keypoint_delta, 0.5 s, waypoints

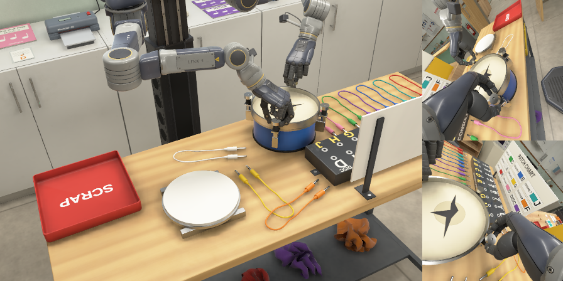R 147 733 1056, -1 100 -1, 97 1 -23, 19, tips 16 30 124, 24 63 125, 6 65 125, -10 40 58, -21 40 52. L 233 731 1285, 0 100 0, 54 0 84, 30, tips 15 -24 124, 24 -69 125, 6 -69 125, -10 -40 63, -22 -40 58. Base. Camera 866, -4 60 80, 100 6 0

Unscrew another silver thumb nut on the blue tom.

R499500497519499479484499523t498514496i499492498m500493498r499502498l500502498 L500501500518500468484500535t500500500i500501500m500500500r500500503l501501501
